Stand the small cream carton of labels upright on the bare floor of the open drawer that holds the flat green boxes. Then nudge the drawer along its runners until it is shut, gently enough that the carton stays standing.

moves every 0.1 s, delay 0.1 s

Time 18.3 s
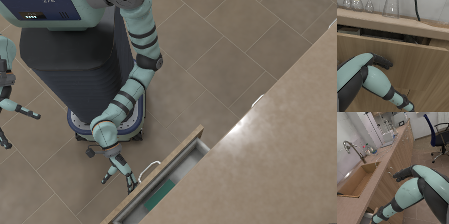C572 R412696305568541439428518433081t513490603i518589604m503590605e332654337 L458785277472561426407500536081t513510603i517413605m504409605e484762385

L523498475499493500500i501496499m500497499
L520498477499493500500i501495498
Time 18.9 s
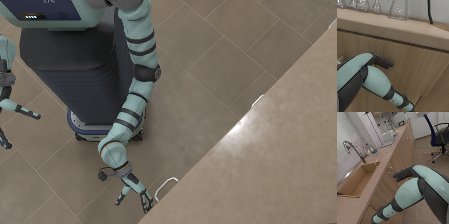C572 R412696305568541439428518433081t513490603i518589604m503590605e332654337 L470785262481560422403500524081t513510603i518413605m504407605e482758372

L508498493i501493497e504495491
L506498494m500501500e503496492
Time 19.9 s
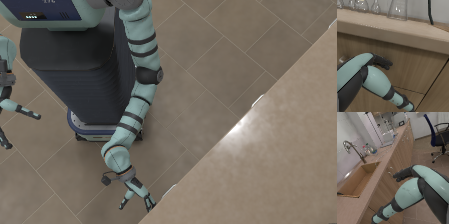C572 R412696304568541439428518433081t513490603i518589604m503590605e332654337 L471785261481560422403500524081t513510603i518410604m504410605e484756369

L472486533
L473481534e487510524
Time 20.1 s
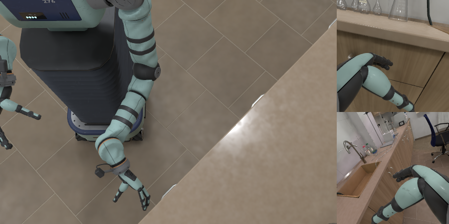C572 R412696304568541439428518433081t513490603i518589604m503590605e332654337 L466783267481560422403500524081t513510603i518411604m504410605e482759374

L477479532e488508521
L482482526e489506517
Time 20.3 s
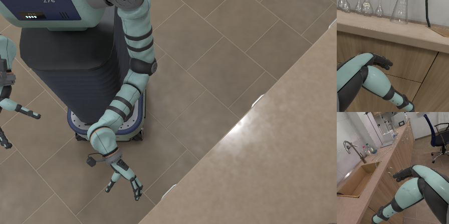C572 R412696305568541439428518433081t513490603i518589604m503590605e332654337 L461778275481560422403500524081t513510603i518411604m504410605e479761380

L487486518e491504511
L493492510
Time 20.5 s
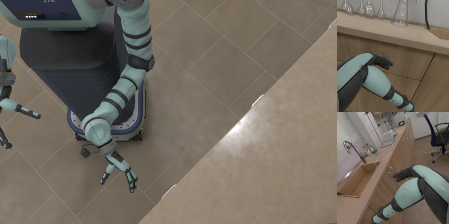C572 R412696305568541439428518433081t513490603i518589604m503590605e332654337 L457775280481560422403500524081t513510603i518411604m504410605e476763384

hold
hold
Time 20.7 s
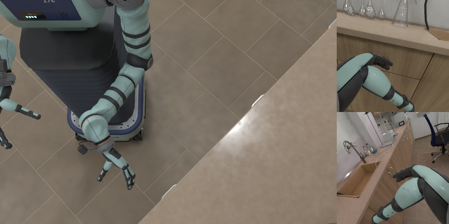C572 R412696305568541439428518433081t513490603i518589604m503590605e332654337 L456774281481560422403500524081t513510603i518411604m504410605e475763386

hold
hold
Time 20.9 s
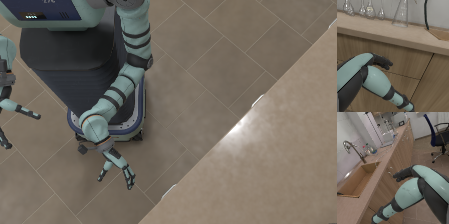C572 R412696305568541439428518433081t513490603i518589604m503590605e332654337 L456774281481560422403500524081t513510603i518411604m504410605e475763386

hold
hold
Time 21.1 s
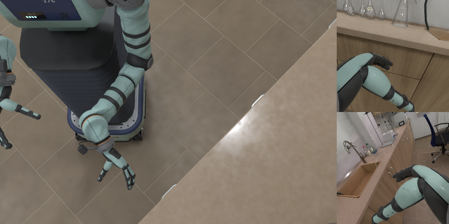C572 R412696305568541439428518433081t513490603i518589604m503590605e332654337 L456774281481560422403500524081t513510603i518411604m504410605e475763386

hold
hold
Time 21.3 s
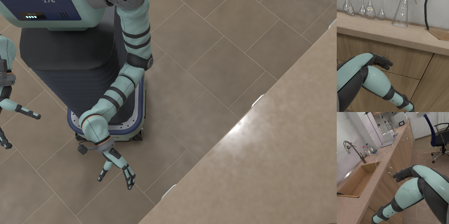C572 R412696305568541439428518433081t513490603i518589604m503590605e332654337 L456774281481560422403500524081t513510603i518411604m504410605e475763386

hold
hold
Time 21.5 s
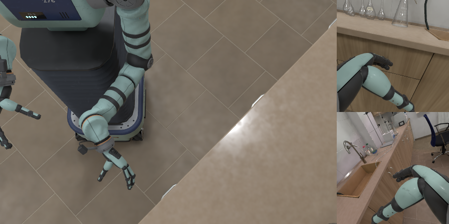C572 R412696305568541439428518433081t513490603i518589604m503590605e332654337 L456774281481560422403500524081t513510603i518411604m504410605e475763386

done
